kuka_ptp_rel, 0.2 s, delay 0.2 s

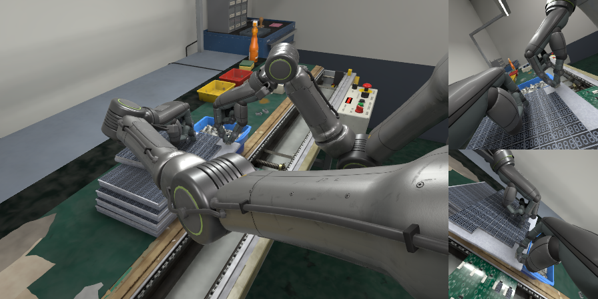R joints 21 16 125 14 -104 11, 598 -276 115, 4 0 -100, 100 6 4, 0, tips 18 48 146, 25 61 148, 8 54 74, -12 52 66, -26 50 60. L joints 59 -13 40 63 -71 -64, 691 -234 108, -14 -47 -87, -13 88 -46, 0, tips 25 -53 95, 20 -59 149, 7 -52 89, -12 -48 79, -26 -46 72. Torso joints 715. Camera 257 424 543, 39 -76 -52, -89 -46 1

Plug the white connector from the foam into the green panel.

R: PTP_REL {A1 -1.70, A2 -0.86, A3 4.37, A4 -1.76, A5 -0.02, A6 0.40}
R: GRIP(0.3)
R: SET_thumb({thumb_x 0.2, thumb_y 2.4, thumb_z -1.0})
R: SET_index({index_x 1.0, index_y -2.0, index_z -0.8})
L: PTP_REL {A1 -1.03, A2 0.25, A3 1.80, A4 1.91, A5 -0.52, A6 -1.39}
L: SET_index({index_x 0.8, index_y 1.8, index_z 0.5})
